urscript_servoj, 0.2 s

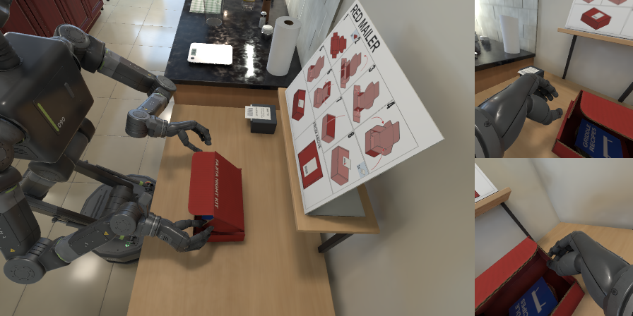R joints 9 32 -12 118 -4 -50 109, 548 -262 932, 76 51 -41, 58 -81 8, 0, tips 17 41 124, 24 58 127, 4 54 125, -12 57 121, -28 50 109. L joints 52 14 -70 118 -18 -108 125, 496 7 973, 70 -35 -62, -59 -78 -23, 26, tips 15 -26 124, 21 -67 125, 4 -67 125, -12 -70 122, -27 -69 109. Torso joints 281. Base. Camera 609 -492 1647, 1 57 -82, 99 9 7
servoj([0.1646, 0.5554, -0.2021, 2.0654, -0.0672, -0.8810, 1.8937]) # right
rq_move(254) # right
set_thumb([0.017, 0.041, 0.124]) # right
set_index([0.024, 0.058, 0.127]) # right
set_middle([0.004, 0.054, 0.125]) # right
set_ring([-0.012, 0.057, 0.121]) # right
set_little([-0.028, 0.050, 0.109]) # right
servoj([0.9044, 0.2476, -1.2270, 2.0521, -0.3136, -1.8796, 2.1888]) # left
rq_move(186) # left
set_thumb([0.015, -0.026, 0.124]) # left
set_index([0.021, -0.067, 0.125]) # left
set_middle([0.004, -0.067, 0.125]) # left
set_ring([-0.012, -0.070, 0.122]) # left
set_little([-0.027, -0.069, 0.109]) # left
set_torso([0.281])
set_base([0.000, 0.000, 0.0000])

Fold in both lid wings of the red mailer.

servoj([0.1656, 0.5626, -0.2043, 2.0608, -0.0538, -0.8756, 1.8888]) # right
rq_move(255) # right
set_thumb([0.017, 0.057, 0.118]) # right
set_index([0.020, 0.040, 0.120]) # right
set_middle([0.004, 0.052, 0.124]) # right
servoj([1.0099, 0.2702, -1.1747, 2.0933, -0.1443, -1.9118, 2.0018]) # left
rq_move(173) # left
set_thumb([0.015, -0.023, 0.124]) # left
set_index([0.021, -0.071, 0.125]) # left
set_middle([0.004, -0.072, 0.125]) # left
set_ring([-0.012, -0.072, 0.122]) # left
set_little([-0.027, -0.074, 0.109]) # left
set_base([0.000, 0.000, -0.0006])
